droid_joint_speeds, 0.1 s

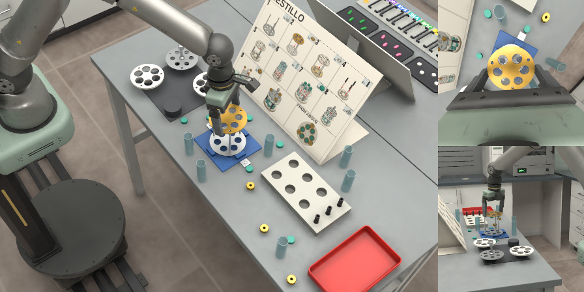R joints 35 31 -12 93 5 50 12, 447 -406 974, 6 -12 -99, -87 -50 1, 101. Torso joints 505. Base. Camera -68 -1073 2004, 35 47 -81, 81 -59 0

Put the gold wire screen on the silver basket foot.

[0.00, 0.01, 0.00, 0.02, 0.00, -0.03, 0.00, 0.13, 0.000, 0.000, 0.000, 0.00]
